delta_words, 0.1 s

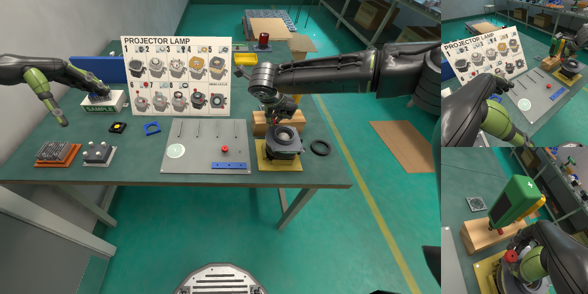R 173 436 466, 1 100 0, 78 -1 62, 14, tips 7 32 123, 24 61 125, 6 61 125, -10 40 60, -21 39 54. L -297 266 336, 54 82 -21, -35 -1 -94, 96, tips 15 12 123, 21 -106 124, 4 -106 125, -13 -107 122, -28 -104 102. Base. Head -1 51. Camera 554, 0 78 63, 100 0 0

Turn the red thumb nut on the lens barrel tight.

R left 1 up 1 cw 5 close 14t515517495i497491497m499493497r500501498l500501498 L right 0 B500500500
